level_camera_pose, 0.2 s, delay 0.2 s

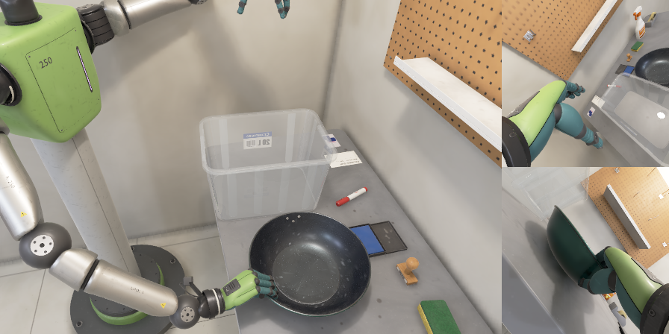R 44 841 462, 74 67 10, 54 -68 50, 0, tips 15 40 125, 21 56 125, 4 54 126, -13 55 123, -27 60 109. L 29 309 975, 0 100 0, -97 0 24, 96, tips 15 12 123, 21 -106 124, 4 -106 125, -13 -107 122, -28 -104 102. Camera 881, 0 66 75, 100 0 0
R511710365574567510554432550000t500500500i500500500m500500500r500500500l500500500 L507577494500600500403500524096t500500500i500500500m500500500r500500500l500500500

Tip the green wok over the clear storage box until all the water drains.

R511709365576564512552429548000t505536480i499480491m501491494r501493497l500497499
